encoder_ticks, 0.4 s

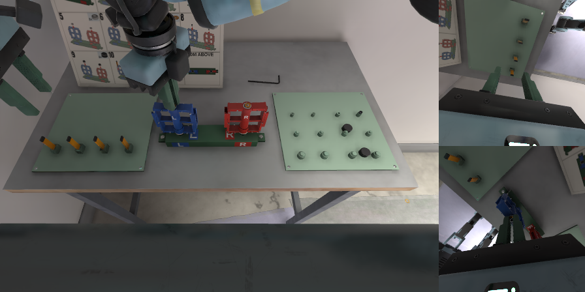R joints 141 -5 -108 78 -63 76 12, 469 94 132, -1 0 -100, 90 -44 -1, 7. L joints 130 64 -89 115 -81 99 -39, 448 324 166, 0 1 -100, -100 0 0, 45. Torso joints 384. Base. Head 0 60. Camera 189 0 443, 50 0 -87, 0 -100 0
3647,1987,814,2939,1333,2914,2189,7,3529,2780,1039,3355,1128,3176,1609,45,384,0,0,2048,2049,2732

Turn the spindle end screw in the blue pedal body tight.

3665,1980,789,2938,1360,2893,2428,0,3528,2781,1039,3355,1128,3176,1608,45,384,0,0,2048,2050,2731
